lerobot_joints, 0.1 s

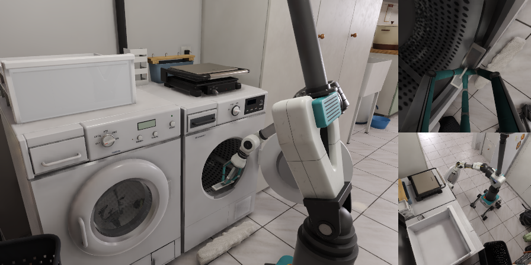R joints 74 67 -97 77 -90 22 18, 633 -409 361, 39 15 -91, -91 21 -36, 3, tips 0 -10 200, 5 5 199, -5 5 199. Torso joints 101. Camera -99 723 1215, 59 -71 -38, -77 -64 3
{"j1.pos": 74.4, "j2.pos": 67.1, "j3.pos": -96.8, "j4.pos": 77.2, "j5.pos": -89.8, "j6.pos": 22.0, "j7.pos": 18.2, "grip.pos": 2, "thumb_x.pos": 0.0, "thumb_y.pos": -10.5, "thumb_z.pos": 199.6, "index_x.pos": 5.1, "index_y.pos": 4.6, "index_z.pos": 199.0, "middle_x.pos": -4.6, "middle_y.pos": 4.6, "middle_z.pos": 199.4, "t1.pos": 100.8}

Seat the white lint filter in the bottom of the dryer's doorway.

{"j1.pos": 72.3, "j2.pos": 64.1, "j3.pos": -97.1, "j4.pos": 72.3, "j5.pos": -85.6, "j6.pos": 19.4, "j7.pos": 13.8, "grip.pos": 0, "thumb_x.pos": 0.0, "thumb_y.pos": -3.3, "thumb_z.pos": 197.4, "index_x.pos": -1.2, "index_y.pos": -0.6, "index_z.pos": 196.0, "middle_x.pos": 1.2, "middle_y.pos": -0.6, "middle_z.pos": 196.4, "t1.pos": 101.2}
